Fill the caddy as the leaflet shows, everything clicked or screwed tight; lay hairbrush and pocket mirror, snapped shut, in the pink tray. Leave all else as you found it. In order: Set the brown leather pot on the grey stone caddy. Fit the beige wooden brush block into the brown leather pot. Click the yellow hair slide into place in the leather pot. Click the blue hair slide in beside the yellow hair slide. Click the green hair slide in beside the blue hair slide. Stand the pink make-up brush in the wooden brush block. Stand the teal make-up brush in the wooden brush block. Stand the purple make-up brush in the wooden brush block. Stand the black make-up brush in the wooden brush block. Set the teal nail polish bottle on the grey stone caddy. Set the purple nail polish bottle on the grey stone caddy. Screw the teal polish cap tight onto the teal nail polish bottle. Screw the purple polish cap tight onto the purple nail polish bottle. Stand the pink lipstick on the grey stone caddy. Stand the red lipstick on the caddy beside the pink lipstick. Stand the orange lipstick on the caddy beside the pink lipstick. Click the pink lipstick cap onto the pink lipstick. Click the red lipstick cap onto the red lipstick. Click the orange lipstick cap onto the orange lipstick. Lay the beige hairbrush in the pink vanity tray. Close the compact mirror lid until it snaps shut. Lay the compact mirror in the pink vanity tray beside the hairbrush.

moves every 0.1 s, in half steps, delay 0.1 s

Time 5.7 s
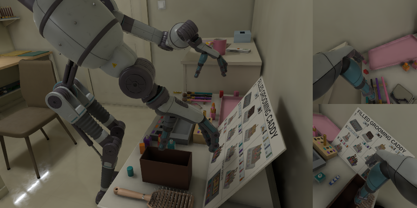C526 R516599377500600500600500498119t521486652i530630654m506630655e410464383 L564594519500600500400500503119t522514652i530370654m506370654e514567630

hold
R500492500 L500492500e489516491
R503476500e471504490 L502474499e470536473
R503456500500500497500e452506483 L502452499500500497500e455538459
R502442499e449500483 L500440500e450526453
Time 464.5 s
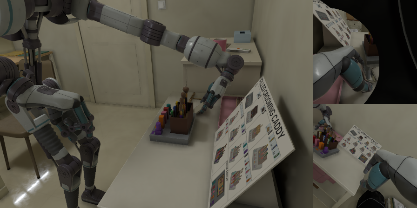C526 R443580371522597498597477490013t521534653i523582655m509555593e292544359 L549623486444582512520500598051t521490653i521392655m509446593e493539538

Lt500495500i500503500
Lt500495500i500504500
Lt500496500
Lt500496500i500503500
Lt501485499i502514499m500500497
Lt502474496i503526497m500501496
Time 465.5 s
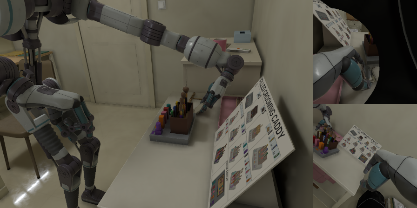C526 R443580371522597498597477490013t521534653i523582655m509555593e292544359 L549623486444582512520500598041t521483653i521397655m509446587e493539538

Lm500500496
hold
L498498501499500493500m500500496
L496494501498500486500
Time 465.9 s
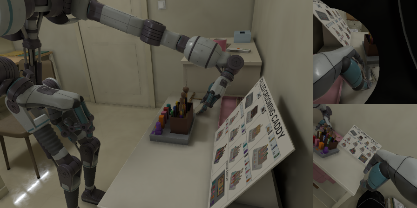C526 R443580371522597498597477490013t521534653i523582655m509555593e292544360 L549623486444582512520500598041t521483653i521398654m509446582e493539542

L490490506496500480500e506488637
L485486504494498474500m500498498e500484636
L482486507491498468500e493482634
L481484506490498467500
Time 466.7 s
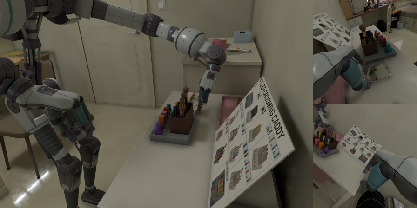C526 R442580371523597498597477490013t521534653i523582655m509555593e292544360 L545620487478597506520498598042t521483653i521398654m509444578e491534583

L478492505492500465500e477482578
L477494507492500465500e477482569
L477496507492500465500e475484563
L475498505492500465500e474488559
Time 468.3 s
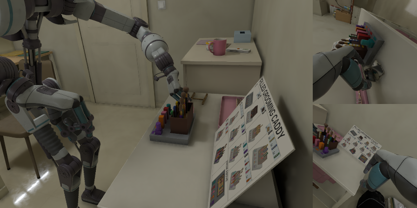C526 R442580371523597498597477490013t521534653i523582655m509555593e292544360 L531620489566574487519500598042t521483653i521398654m509444578e465542623

hold
hold
hold
Lt501477497i503523498
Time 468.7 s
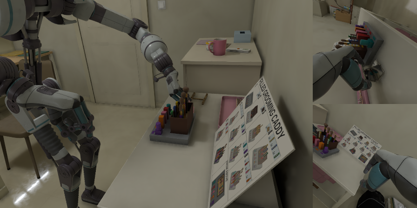C526 R442580371522597498597477490013t521534653i523582655m509555593e292544359 L531620489568573487519500598042t521483653i521398654m509444578e465543623

Lt500492500i501508500
Lt500501500i500499500
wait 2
Lt501500500i500499500
Lt500502500i500498500
Lt500508500i500494500m500501504
Lt500510500i500493500m500502509
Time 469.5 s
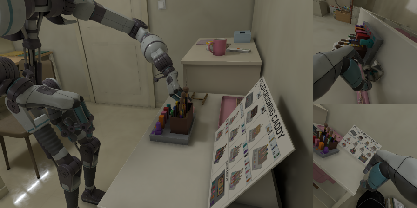C526 R442580371522597498597477490013t521534653i523582655m509555593e292544359 L531620489568573487519500598047t521487653i520394654m509444578e464543623

Lt501506500i501496500m500502509
Lt500502500i501500500m500500507
Li501502500m500500506
hold
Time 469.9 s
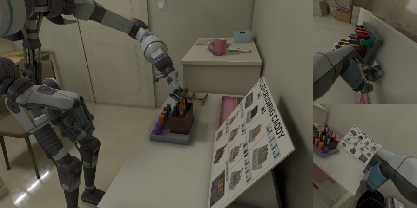C526 R442580371522597498597477490013t521534653i523582655m509555593e292544359 L531620489568573487519500598056t521494653i521389654m509446589e465543623

Lt500499500i500501500
hold
L503498500501500504500
L509494498502500512500
L516486497504500520500
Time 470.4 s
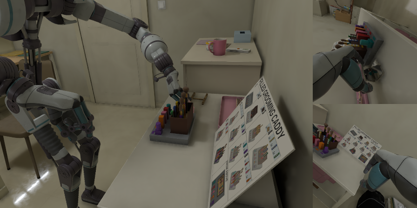C526 R442580371522597497597477490013t521534653i523582655m509555593e292544359 L531620489566574487519500598055t521494653i521390654m509446592e465542623

L517484496506500526500
L523482496506500532500
L526482496507500536500e558422464
L528478502508500538500
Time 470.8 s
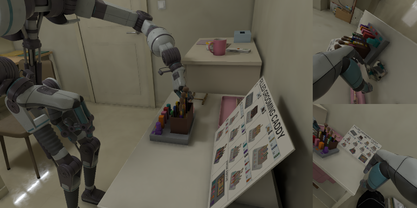C526 R442580371522597497597478490013t521534653i523582655m509555593e292544359 L534617489551585490520500598055t521494653i521390654m509446592e474531619

L525480508508500538500
L520490520507500539500
L517494530507500536500
L514496532507500533500
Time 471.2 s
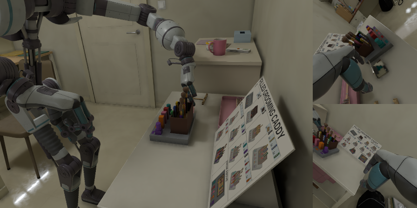C526 R442580371522597497597478490013t521534653i523582655m509555593e292544359 L538615492528596495520500598055t521494653i521390654m509446592e482521613

L512498529506500529500
L511500525504500526500e508500485
L511500522504500523500
L510500518504498517500
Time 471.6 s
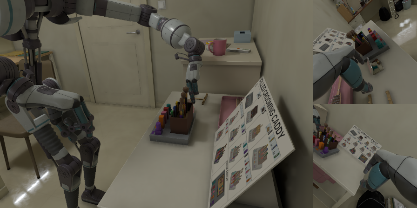C526 R442580371522597497597477490013t521534653i523582655m509555593e292544359 L539614498508600498520500598055t521494653i521390654m509446592e483522610

L504504515504498515500
L503500510
L504498505501500504500
L501500502
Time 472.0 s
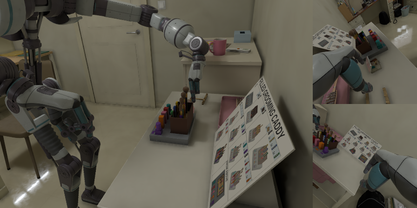C526 R443580371522597497597477490013t521534653i523582655m509555593e292544360 L540615500500600500520500598055t521494653i521390654m509446592e484522608

hold
hold
hold
L493504501
L486506502
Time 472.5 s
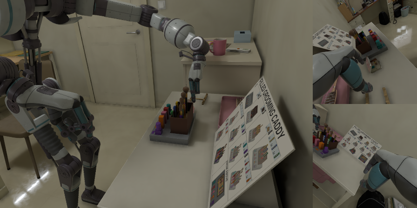C526 R442580371522597498597477490013t521534653i523582655m509555593e292544360 L540615500499600500520500598055t521494653i521390654m509446592e484522608

L480508504502502499500
L479508502
L480510501
L481512503
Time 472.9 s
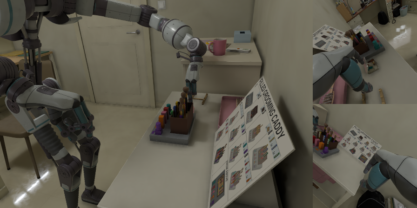C526 R442580371522597498597477490013t521534653i523582655m509555593e292544360 L536616501500600501520499598055t521494653i521390654m509446592e483523610

L481512503
L481514503
L483516504
L485516504
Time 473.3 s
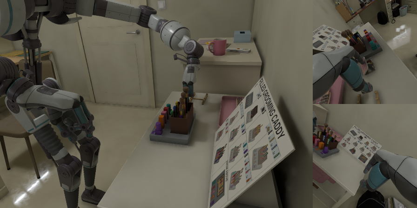C526 R442580371522597498597477490013t521534653i523582655m509555593e292544360 L532619502500600501520499598055t521494653i521390654m509446592e481524612

L487516503
L488516502
L491518502e498502501
L491520502e500502500
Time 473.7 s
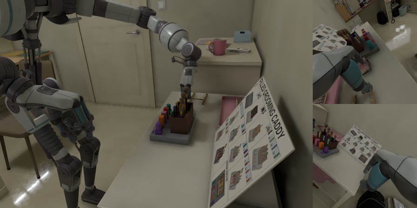C526 R442580371522597498597477490013t521534653i523582655m509555593e292544360 L530622502500600501520499598055t521494653i521390654m509446592e481525612

L493518501
L494518500
L498514501
L498512501
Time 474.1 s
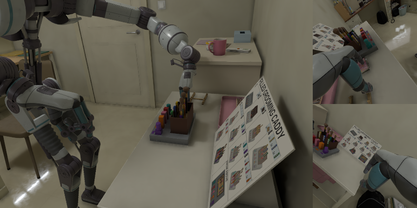C526 R442580371522597498597477490013t521534653i523582655m509555593e292544359 L528626502500600501520499598055t521494653i521390654m509446592e481526612

L500510500
L500510500
hold
hold
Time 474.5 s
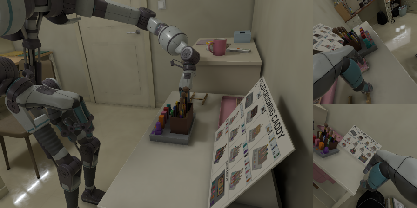C526 R442580371522597497597477490013t521534653i523582655m509555593e292544359 L528627502500600500520500598055t521494653i521391654m509446592e480527612

L501508504
L501506507
L500506513i500500501
L501504517
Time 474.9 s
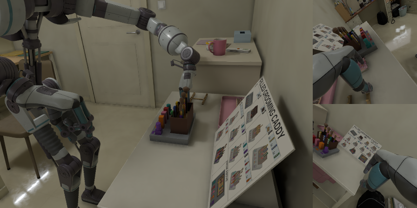C526 R442580371522597498597477490013t521534653i523582655m509555593e292544360 L528627503500600499520501598056t521494653i521388654m509446592e480527613

L501504520
L500504521i501506501
L500506521
L501506520i501506500
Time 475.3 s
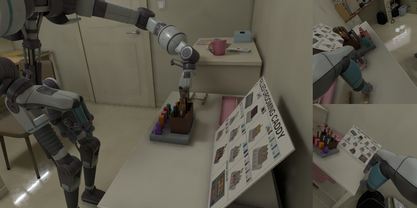C526 R442580371522597498597477490013t521534653i523582655m509555593e292544360 L529627507500600500520500598056t521494653i521387655m509446592e479527615

L501506517i501506500
L502504514i501506500
L501496510i501506500
L500488506e503484503
